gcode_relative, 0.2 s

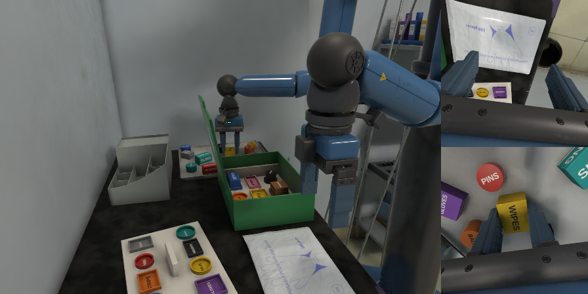R 406 -298 33, 0 0 -100, 96 -26 0, 37. L 361 301 160, 2 1 -100, 0 100 1, 94. Base. Camera 581 717 432, -13 -93 -35, -99 16 -5

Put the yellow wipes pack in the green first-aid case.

T1 G91 G1 X0.2 Y0.5 Z0.9 A0.0 B0.0 C0.0 S30.3
